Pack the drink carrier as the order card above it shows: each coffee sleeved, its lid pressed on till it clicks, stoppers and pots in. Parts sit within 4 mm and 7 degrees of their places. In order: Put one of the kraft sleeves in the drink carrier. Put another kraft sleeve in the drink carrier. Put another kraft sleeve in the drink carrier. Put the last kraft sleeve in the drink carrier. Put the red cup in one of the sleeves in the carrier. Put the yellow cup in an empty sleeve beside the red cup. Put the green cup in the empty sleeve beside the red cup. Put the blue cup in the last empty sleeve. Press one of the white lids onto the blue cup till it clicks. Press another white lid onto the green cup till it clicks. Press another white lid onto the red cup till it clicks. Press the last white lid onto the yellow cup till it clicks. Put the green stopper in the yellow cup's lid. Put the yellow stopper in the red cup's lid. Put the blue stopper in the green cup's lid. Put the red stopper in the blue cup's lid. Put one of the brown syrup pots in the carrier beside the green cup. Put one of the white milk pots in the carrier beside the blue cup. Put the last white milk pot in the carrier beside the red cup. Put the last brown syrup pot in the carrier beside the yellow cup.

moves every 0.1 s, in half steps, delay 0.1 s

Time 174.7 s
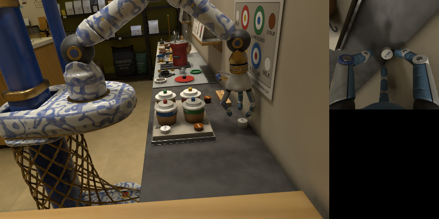C526 R562597439506600500599494515053t500465647i530517646m470517647e494488457

R503504499
hold
hold
hold
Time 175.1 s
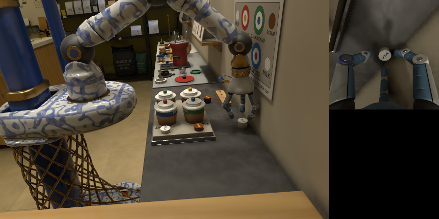C526 R564599439507600501599493513053t500465647i530517646m470517647e495490457

R501514498
R501528498
R501528498
R500520500
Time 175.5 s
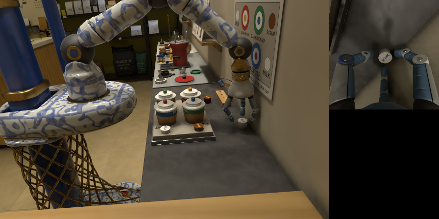C526 R564603439507600501599493513053t500465647i530517646m470517647e496492456

R500510500
hold
hold
Rt500503500i498499500m503499500
Rt500505500i496498500m505498500
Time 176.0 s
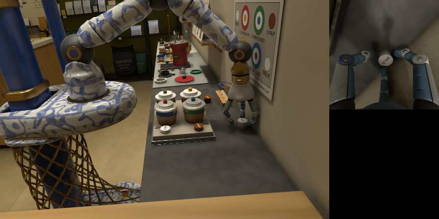C526 R564605439507600501599493513053t500465647i530517646m470517647e497494456

Rt500505500m505497500
Rt500505500i496498500m504497500
Rt500505500i496497500m504497500
Rt500505500i496497500m505497500
